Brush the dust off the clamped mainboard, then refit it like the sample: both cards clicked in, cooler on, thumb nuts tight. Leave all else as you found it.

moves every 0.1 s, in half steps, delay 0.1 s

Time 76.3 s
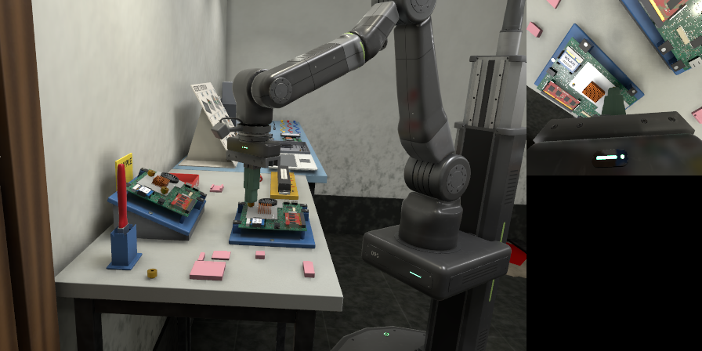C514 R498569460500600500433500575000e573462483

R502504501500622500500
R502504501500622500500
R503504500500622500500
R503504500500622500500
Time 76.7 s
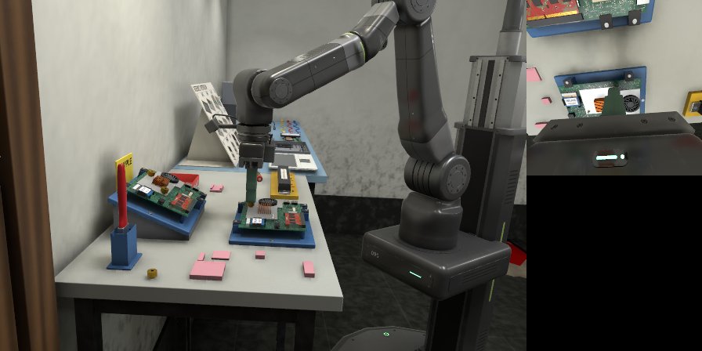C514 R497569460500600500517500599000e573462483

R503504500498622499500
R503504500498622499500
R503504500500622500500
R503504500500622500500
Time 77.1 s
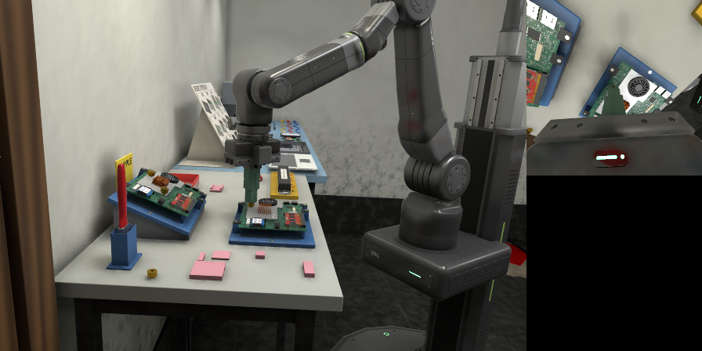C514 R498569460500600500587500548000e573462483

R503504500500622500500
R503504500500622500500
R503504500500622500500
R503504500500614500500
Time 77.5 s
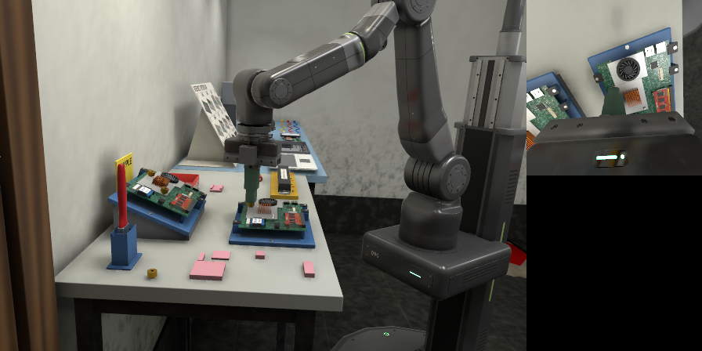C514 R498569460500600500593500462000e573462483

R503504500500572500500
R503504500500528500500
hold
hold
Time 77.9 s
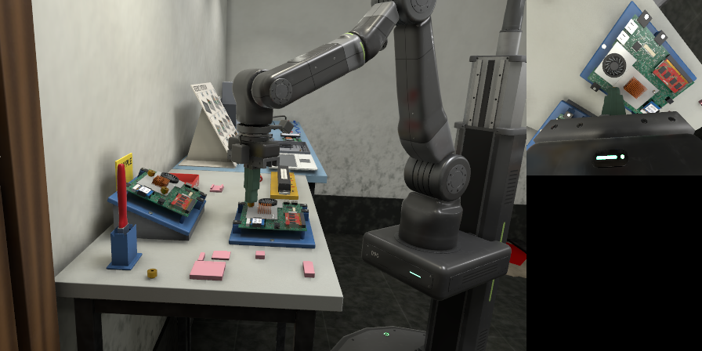C514 R498569460500600500568500427000e573462483

R503496500
R502488501500492500519
R502488501500452500500
R502494501500408500500
R500498500500388500500
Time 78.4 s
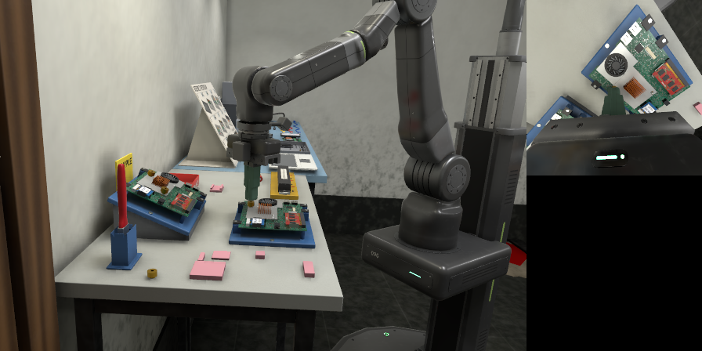C514 R498567460500600501579500438001e574461483

R502498501500384500500
R503500500500382500500
R503500500500382500500
R502498501500384500500
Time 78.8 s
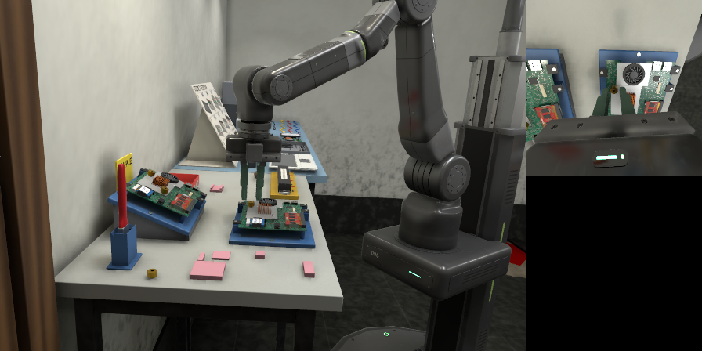C514 R498567460500600501598500519019e574461483

R502498501500384500500
R502498501500382500500
R502500501500382500500
R502500501500382500500
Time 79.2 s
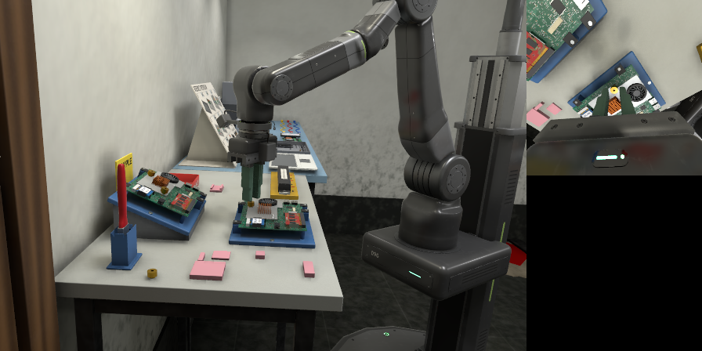C514 R498567460500600500548500588019e574461483

R502500501500382500500
R503498500500384500500
R503498500500384500500
R502498501500382500500
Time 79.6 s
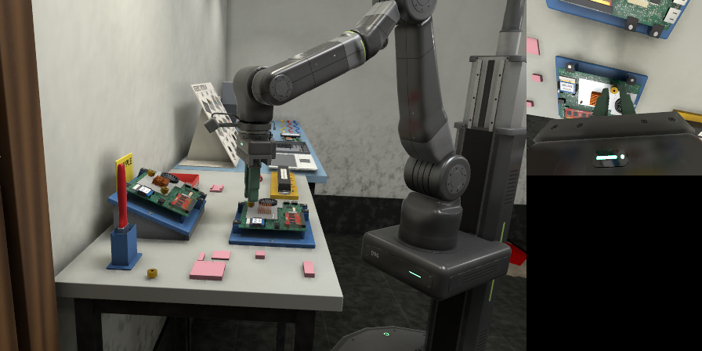C514 R498568460500600500463500593019e574461483

R502500501500382500500
R502500501500382500500
R502498501502382501500
R502498501502384501500
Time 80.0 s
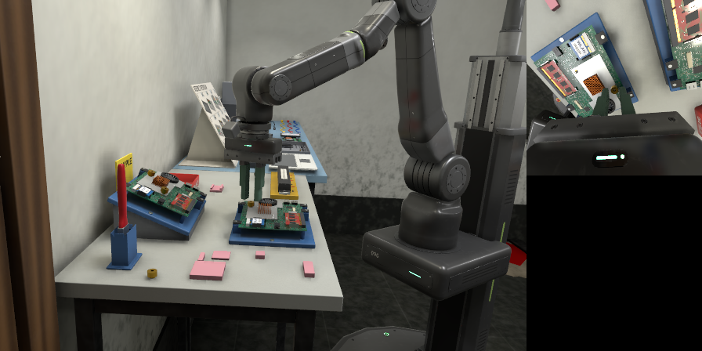C514 R498568460501600500405501530019e574461483

R503498500500384500500
R501500498500382500500
R500500500499382502500
R502498501500384500500
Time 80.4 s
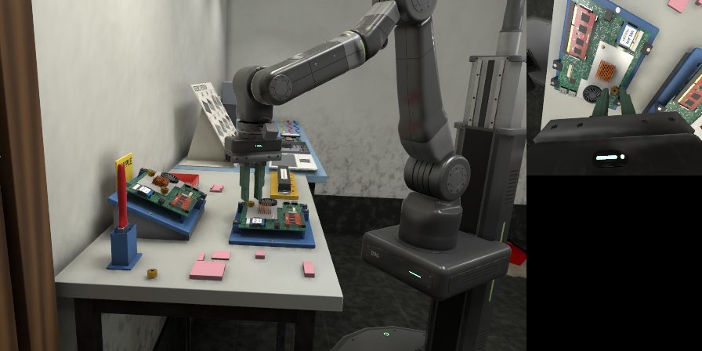C514 R498568460500600500416500446019e574461483

R503498502500384500500
R502498501500382500500
R502500501500390500500
R502506501500432500500
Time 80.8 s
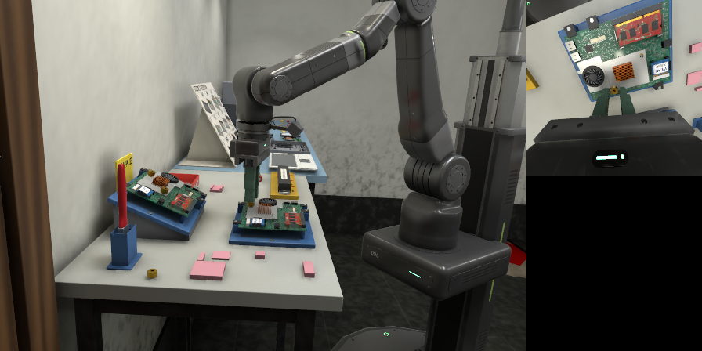C514 R498568460500600500488500401019e574461483

R503512500500476500500
R502512501
R502508501
R502504501499500502500
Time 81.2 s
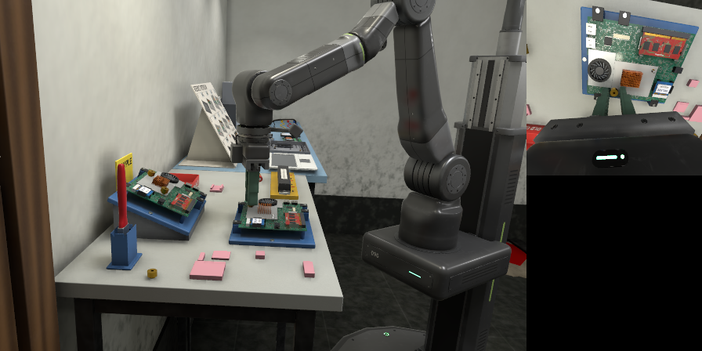C514 R498570460500600501519500402019e573462482

hold
hold
R502498501500500500481
hold
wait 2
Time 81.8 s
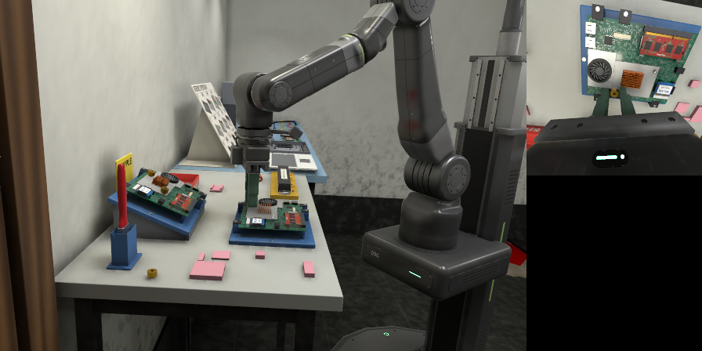C514 R498570460500600500519500402019e573462482

hold
hold
R502498501500508500500
R502498501500548500500
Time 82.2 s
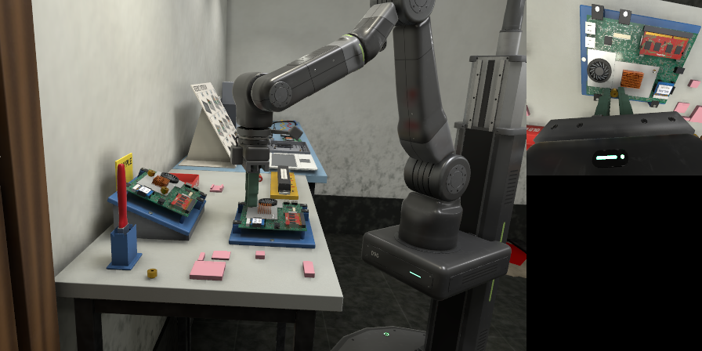C514 R498570460500600500519500402014e573462482

R502498501500590500500
R502498501500610500500
R502498501500614500500
R502498501500614500500
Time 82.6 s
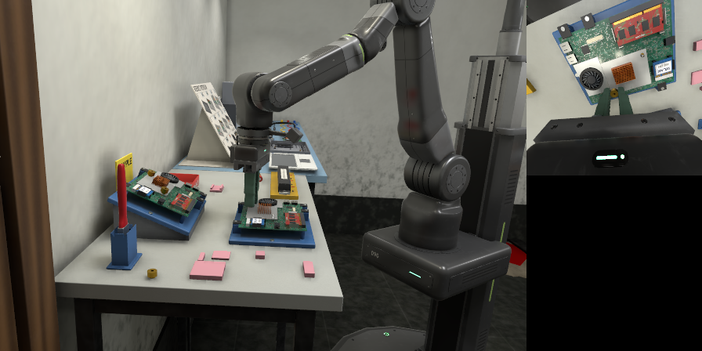C514 R498570460500600500464500407014e573462482

R502498501500614500500
R502498501500616500500
R502498501500616500500
R502498501500614500500
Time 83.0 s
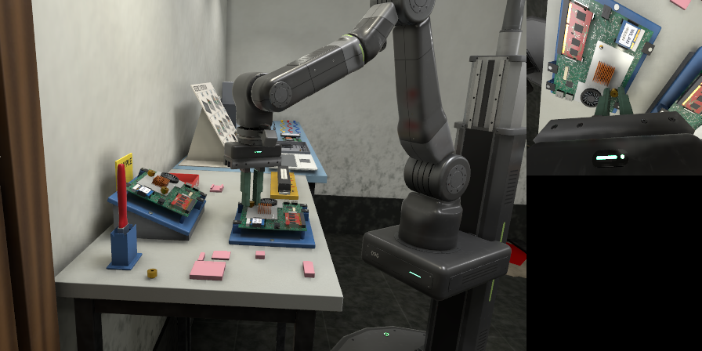C514 R498571460500600500406500467014e573462482

R502498501500614500500
R503498500500614500500
R503498500500614500500
R502498501500614500500
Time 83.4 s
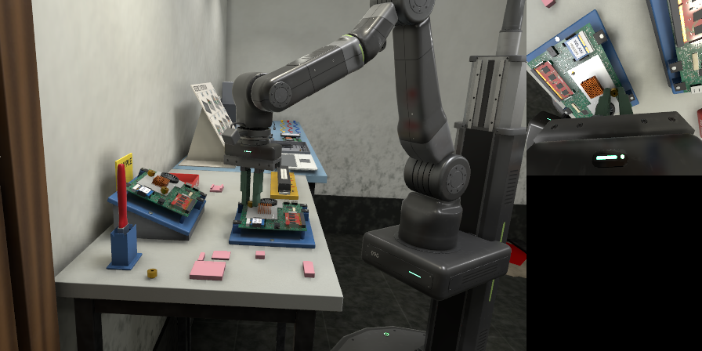C514 R498571460500600500413500549013e573462482

R502498501500616500500
R502498501499616502500
R500498500499614502500
R502498501500606500500
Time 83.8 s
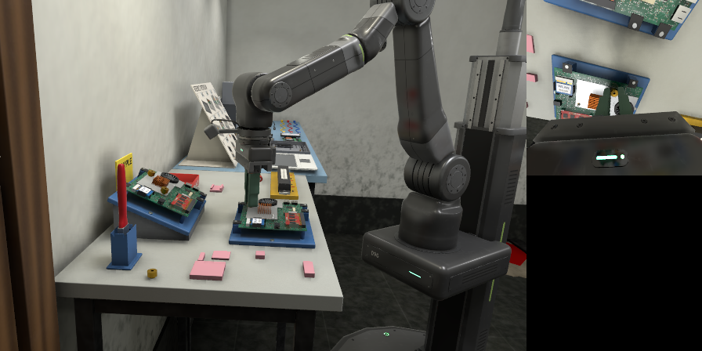C514 R498571460500600500481500598013e573462482

R502498501500598500500
R502498501500590500500
R502498501500584500500
R502498501500580500500
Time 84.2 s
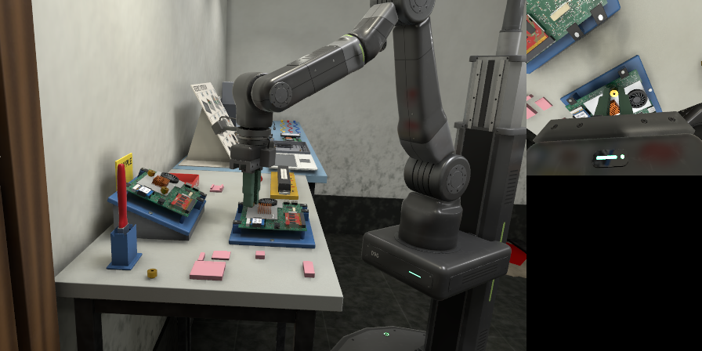C514 R498571460500600500551500586014e573462482

R503498500500576500500
R503500500499570502500
R502500501499568502500
R502498501500566500500
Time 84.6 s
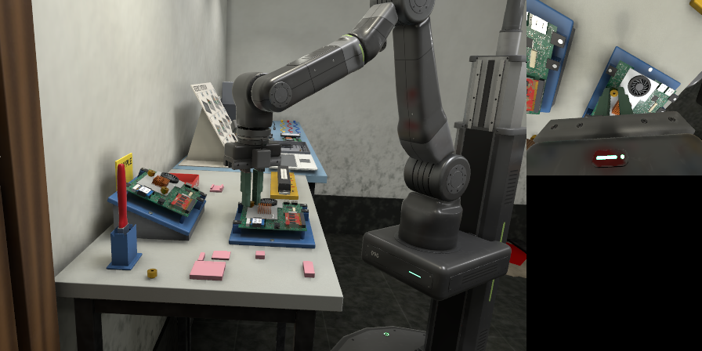C514 R498571460500600500589500546014e573462482

R502498501500558500500
R502498501500536500500
hold
hold
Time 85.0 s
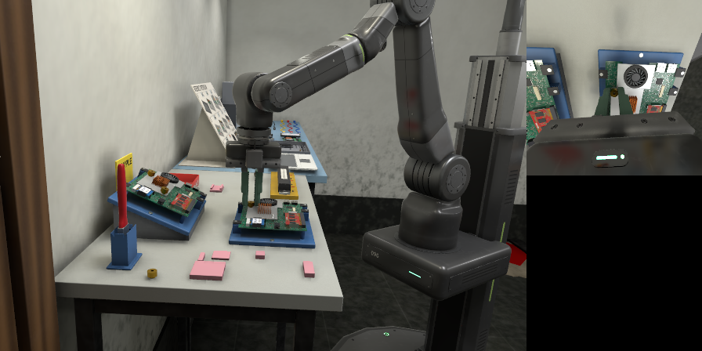C514 R498571460500600500600500508013e573462482

R502498501500500500510
R502498501500500500503
hold
hold
hold
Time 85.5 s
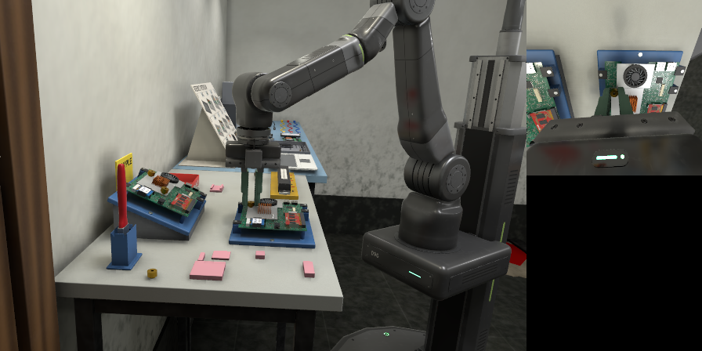C514 R498571460500600500600500507023e573462482

R503500500
hold
hold
R502498501
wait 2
R501470498500498500500
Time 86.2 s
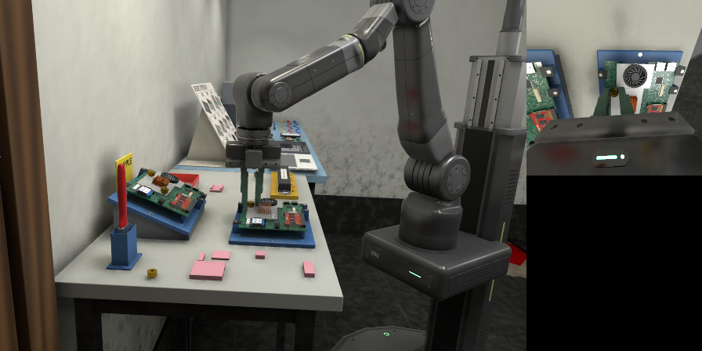C514 R498571460500600500600500507016e573462482

R499440494500492500512
R490430480499470502500
R480440461500446500500
R471464447500426500500
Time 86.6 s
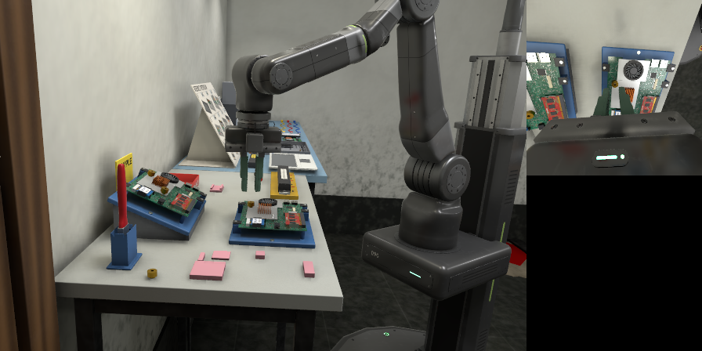C514 R497561458500600500599500517016e576461483

R467488438500416500500
R465500437500412500500
R465500437500412500500
R465498437500412500500
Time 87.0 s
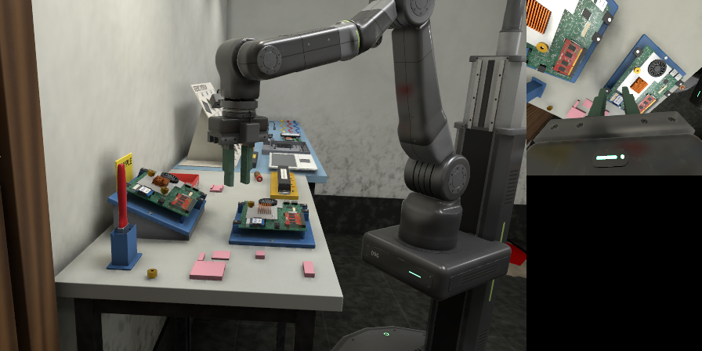C514 R490556445500600500572500570028e570465477

R465498437499412502500
R465500437499412502500
R465500437500412500500
R465498437500412500500
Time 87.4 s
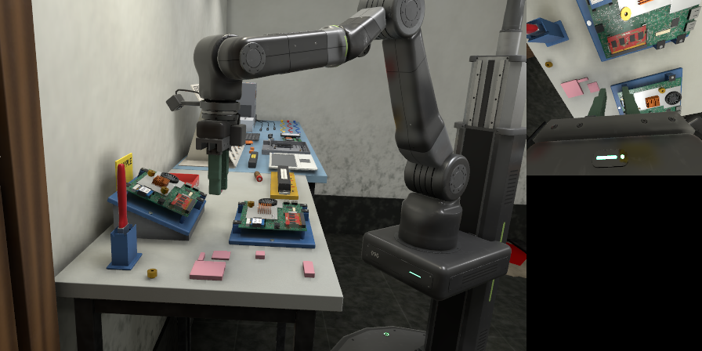C514 R482556431500600500514500599028e563471468

R467498438500412500500
R467498438499412502500
R465500437499412502500
R465500437500412500500
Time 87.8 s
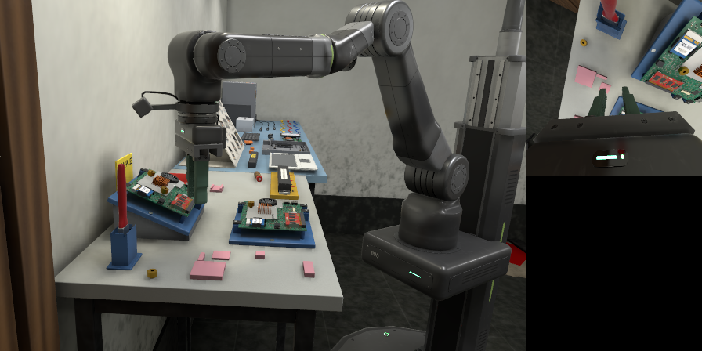C514 R474556417500600500449500586028e555481459

R465500437500412500500
R465498437500412500500
R467502441499414502500
R473524451499428502500
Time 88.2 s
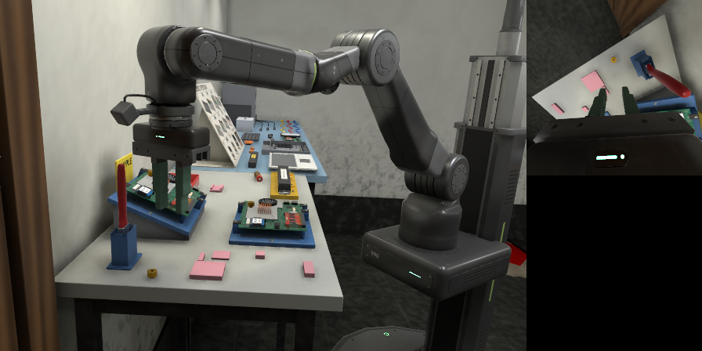C514 R466556403500600500407500537028e547496449

R480546464500446500500
R489556481500472500500
R497554495
R502538501
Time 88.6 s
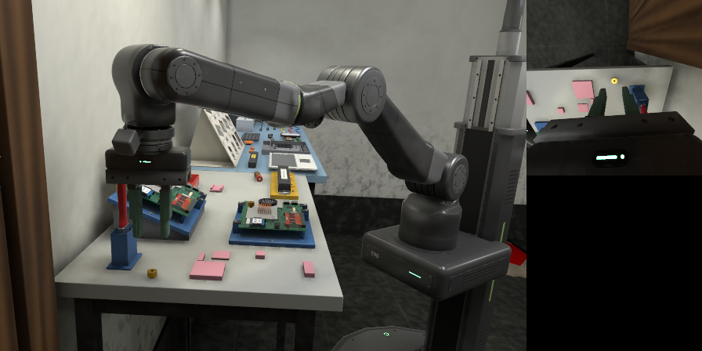C514 R462565394500600501400500497028e541510442

R502522501
R502508501
hold
R502498501500498500500
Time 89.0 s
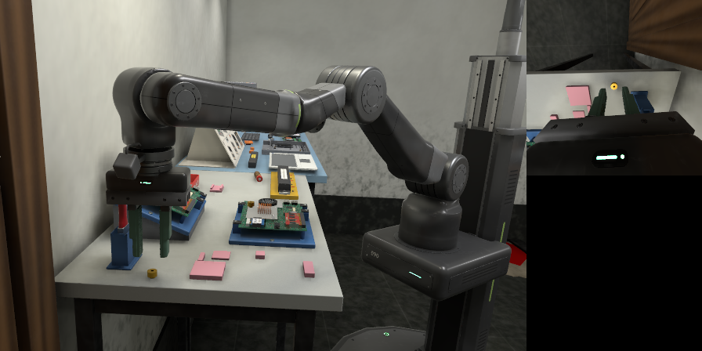C514 R462571394500600500400500497028e541510442

hold
hold
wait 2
R502498504
R501498506
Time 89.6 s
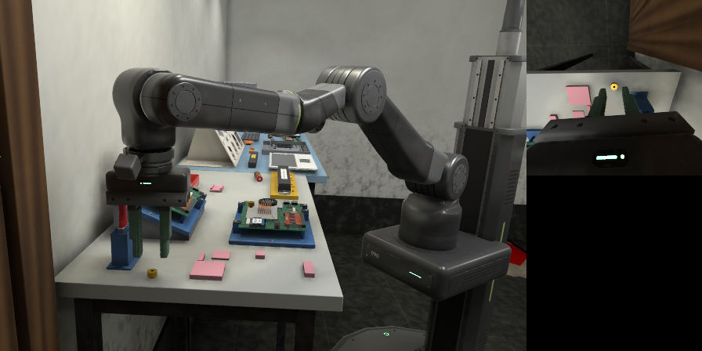C514 R462571394500600500400500496028e541510442

hold
hold
hold
R502512501
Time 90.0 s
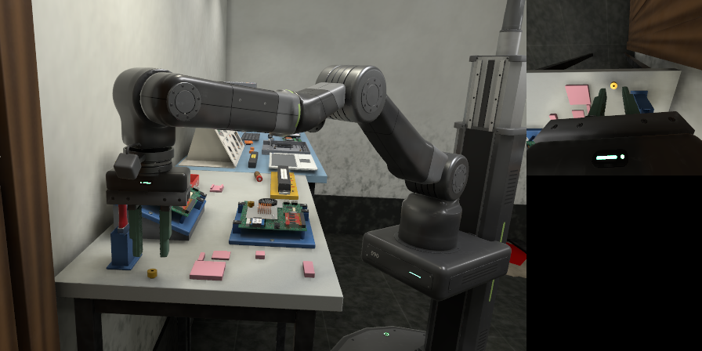C514 R462571395500600500400500496028e541509442

R503526500
R503532500
R503526502
R502518504
